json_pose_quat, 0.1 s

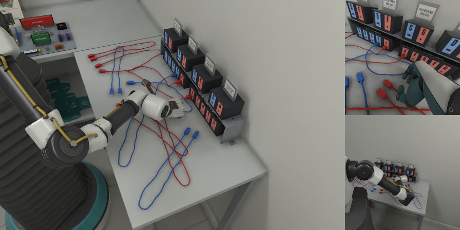R 422 -438 30, 18 37 -91, 93 -38 3, 9, tips 17 30 107, 18 64 108, 6 43 74, -10 40 66, -22 39 59. Base. Camera -178 -843 825, 56 36 -75, 59 -81 6
{"arm": {"position": [0.422, -0.438, 0.030], "rotation": [0.103, -0.810, -0.549, -0.181], "gripper": 0.009, "thumb": [0.017, 0.030, 0.107], "index": [0.018, 0.064, 0.108], "middle": [0.006, 0.043, 0.074], "ring": [-0.010, 0.040, 0.066], "little": [-0.022, 0.039, 0.059]}, "base": [0.000, 0.000, 0.000]}

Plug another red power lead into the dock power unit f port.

{"arm": {"position": [0.421, -0.435, 0.026], "rotation": [0.103, -0.811, -0.547, -0.181], "index": [0.017, 0.063, 0.108], "middle": [0.006, 0.044, 0.075], "little": [-0.021, 0.039, 0.059]}}
